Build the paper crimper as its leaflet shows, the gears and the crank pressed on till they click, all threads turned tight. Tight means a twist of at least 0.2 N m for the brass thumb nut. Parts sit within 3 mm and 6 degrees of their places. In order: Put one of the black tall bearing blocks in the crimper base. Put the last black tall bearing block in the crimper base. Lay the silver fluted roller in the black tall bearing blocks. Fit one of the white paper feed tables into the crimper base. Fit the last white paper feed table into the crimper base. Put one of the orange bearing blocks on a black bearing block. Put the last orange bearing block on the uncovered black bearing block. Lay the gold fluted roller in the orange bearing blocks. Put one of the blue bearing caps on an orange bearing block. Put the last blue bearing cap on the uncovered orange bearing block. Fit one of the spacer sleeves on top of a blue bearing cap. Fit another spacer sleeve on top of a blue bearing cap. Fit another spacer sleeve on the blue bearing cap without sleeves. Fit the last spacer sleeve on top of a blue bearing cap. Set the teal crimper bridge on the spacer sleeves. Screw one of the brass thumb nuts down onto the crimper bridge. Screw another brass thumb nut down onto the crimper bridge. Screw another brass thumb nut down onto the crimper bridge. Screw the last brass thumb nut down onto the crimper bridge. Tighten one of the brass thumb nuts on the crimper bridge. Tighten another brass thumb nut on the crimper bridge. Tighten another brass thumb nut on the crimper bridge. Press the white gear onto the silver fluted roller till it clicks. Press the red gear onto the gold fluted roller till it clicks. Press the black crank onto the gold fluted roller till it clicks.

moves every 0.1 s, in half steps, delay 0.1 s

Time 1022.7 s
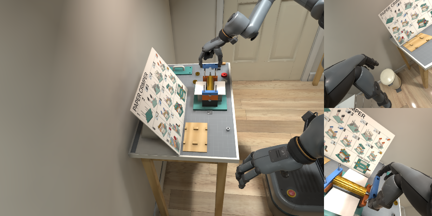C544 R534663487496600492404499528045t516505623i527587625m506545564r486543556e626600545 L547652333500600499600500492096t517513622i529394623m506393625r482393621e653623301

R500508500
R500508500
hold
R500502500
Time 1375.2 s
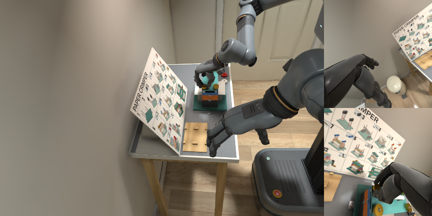C544 R522667453498600501419498558015t513531623i525561624m506563625r487542557e585612520 L528612333500600500600500491096t517513622i529394623m506393625r482393621e633583302

R505500509502518498500
R505500509502508498500
Rt512534485
L504496502
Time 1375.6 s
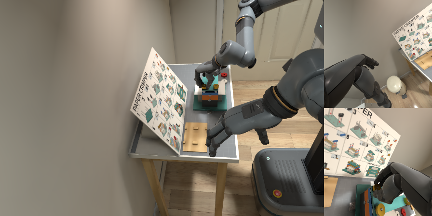C544 R522667453498600501426498567015t513531623i525561624m506563625r486543557e584613517 L528612333500600500600500491096t517513622i529394623m506393625r482393621e633583302

hold
Rt508526490i499487495m500485493 L504498504
R507500509t498508498i500496499m500495498
Rt495499500i500501500m500501500
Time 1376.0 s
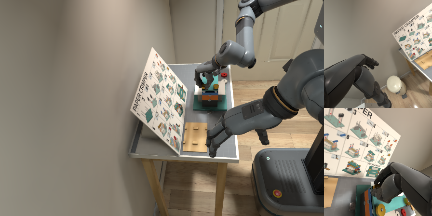C544 R522667453498600501426498567014t520531623i525560624m506563625r486543557e584613517 L528612333500600500600500491096t517513622i529394623m506393625r482393621e633583302

Rt495498500i500502500m500501500
Rt496498500i500502500m500501500
Rt497498499i500502500m500502500
Rt499495499i500504500m500506500r500499501
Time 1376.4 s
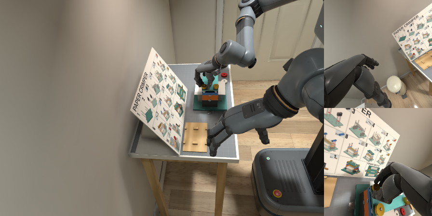C544 R523667454498600502426498568020t515528623i525564625m506565625r486543557e584613517 L528612333500600499600500491096t517513622i529394623m506393625r482393621e633583302

Rt501493500i501508500m500506500r500499505
R500500498t502495501r500497507 L500500498
Ri500504500r500498507 L502500498
Rr500499505
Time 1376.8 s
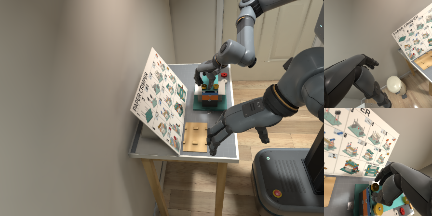C544 R523667455499600502427498568032t515522623i526571625m506571625r487541561e584613518 L528612334500600499600500491096t517513622i529394623m506393625r482393621e633583302

Rt501501500i500499500r500500503
Rr500500502
L498500502
hold
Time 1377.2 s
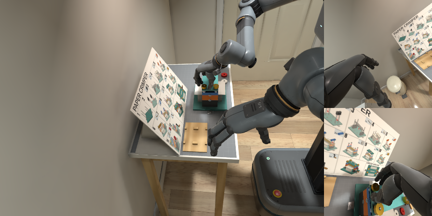C544 R523667454499600502426498568033t516522624i526571625m506571625r487540566e584613517 L528612333500600499600500491096t517513622i529394623m506393625r482393621e633583302

R500500500500494500500
R498498498500462500500
R496496496500426500500
R500496498500408500500e528454571
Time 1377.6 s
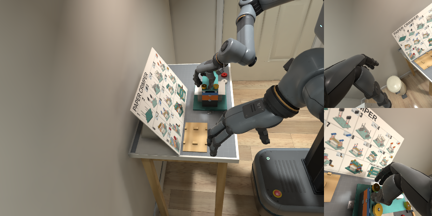C544 R522666454499600501411498545033t516522624i526571625m506571625r487540566e586610523 L528612333500600500600500491096t517513622i529394623m506393625r482393621e633583302

R502498500500406500500
R502500500498406500500
R502502500498412500500e530456549 L500500498
R502502502498444500500
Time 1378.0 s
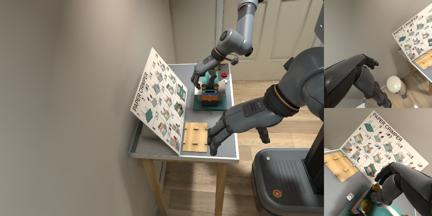C544 R522666454498600500401498486033t516522624i526571625m506571625r487540566e591603534 L528612334500600499600500491096t517513622i529394623m506393625r482393621e633583302

hold
R502500500500496500500
R500500500
hold
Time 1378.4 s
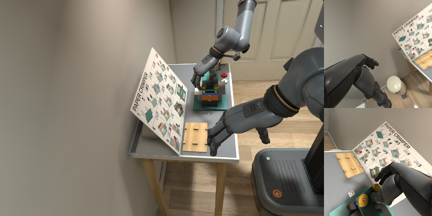C544 R523666454498600500405498470033t516522624i526571625m506571625r487540566e593599537 L528612333500600499600500491096t517513622i529394623m506393625r482393621e633583302

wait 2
Rt500505500i500495500m500494500
R500500498
Rt500505500i500495500m500494500
Rt500504500i500495500m500495500
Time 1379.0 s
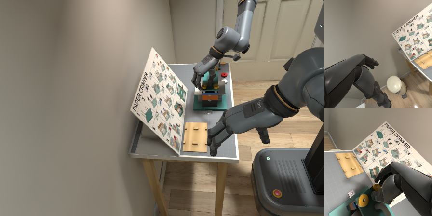C544 R522667454498600500405498470024t517526624i525567625m506566625r487540566e593599537 L528612333500600499600500491096t517513622i529394623m506393625r482393621e633583302

Rt500504500
R500500500500502500500t501506498i500497499m500496498
R500500500500512500500t502523492i499490496m500489494r500500498
R500500500500524500500t504535484i499484493m500483491r500500497
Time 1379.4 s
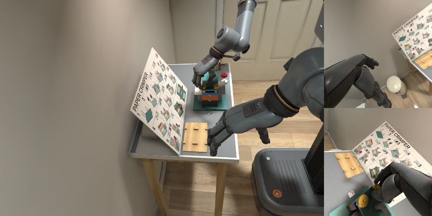C544 R522667454498600500404498474017t517529623i525563624m506563624r487540566e593600537 L528612333500600499600500491096t517513622i529394623m506393625r482393621e633583302

R500498500500532500500t504533485i499485494
R498498500500532500500t505534484i499484494m500482491r500500497
R498498502500532500500r500500497
R498498502500532500500t507532486i499486495m500483492
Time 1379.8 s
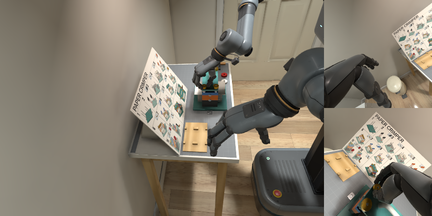C544 R523667453498600500400498493015t514531622i525561623m506563624r487540563e592603534 L528612333500600499600500491096t517513622i529394623m506393625r482393621e633583302

R498498502500532500500t507528489i499488496m500485494r500500497e488510481
R498498504500532502500t508523491i499491497m500488495
R498498504500532502500t508519494i499494498m500490496r500501497
R498498504500532500500t509515496i500496499m500492497
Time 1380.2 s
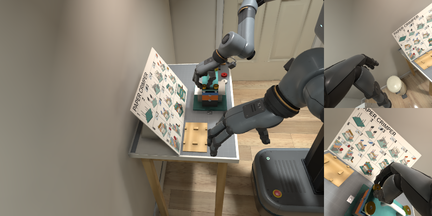C544 R522667453498600500402497520015t512530622i525561623m506563624r487540559e589607529 L528612333500600499600500491096t517513622i529394623m506393625r482393621e633583302

R500500502500534500500t509513497i500497499m500493497r500501498
R500500502500534500500t509512497r500501499
R500498498500532500500t508513496m500496498r500501499e483508474
R498500498500532500500t507518495i499492498m500494498r500501499
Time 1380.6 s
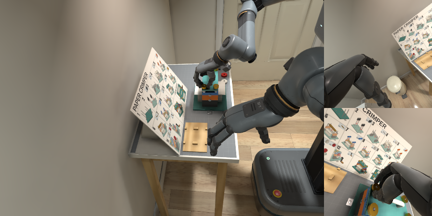C544 R523667454498600501410498543016t516529623i525564624m506561623r487542557e587610524 L528612334500600499600500491096t517513622i529394623m506393625r482393621e633583302

R498500496500532500500t507525491i499488496m500491497
R500500498500532500500t506530488i499486495m500488495
R500500500500532500500
R498500500500532498500t507528489
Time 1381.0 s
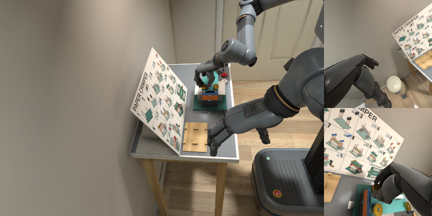C544 R523667454498600501420498560015t516530623i525563624m506561624r486542557e585612520 L528612333500600499600500491096t517513622i529394623m506393625r482393621e633583302

R498500500500532498500t508526490i499488496m500489495
R500500500500530500500t508524491i499490496m500491495
R500500500500520500500t509521493i499492497m500493497
Rt509518495i499493498m500495498r500501500
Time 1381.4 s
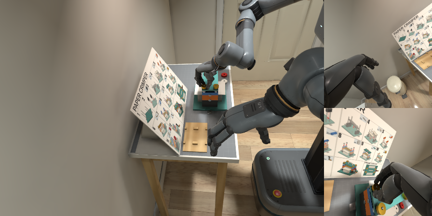C544 R523667454499600502435498576015t514530623i525563624m506560623r486542557e584615514 L528612333500600499600500491096t517513622i529394623m506393625r482393621e633583302

Rt509517495i499492498
hold
Rt506513496i499494498m500496498
Rt502505499i500498499m500499499
Rt499500500i500501500m500501500
Rt499499500m500501500
Rt500499500i500502500m500502500
